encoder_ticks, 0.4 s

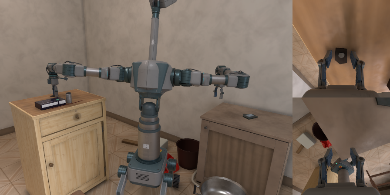R joints 85 87 -67 110 -89 95 -107, 424 -477 786, -1 0 -100, -76 -65 1, 53. L joints 92 126 -86 72 99 -86 -94, 64 803 795, -1 1 -100, -64 -77 0, 54. Torso joints 164. Base. Camera -1252 -307 1234, 93 25 -28, 26 -97 1
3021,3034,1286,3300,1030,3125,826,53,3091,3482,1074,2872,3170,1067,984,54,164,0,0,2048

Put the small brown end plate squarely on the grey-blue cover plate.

3020,3035,1286,3300,1030,3124,826,53,3088,3483,1080,2873,3170,1063,985,33,164,0,0,2048
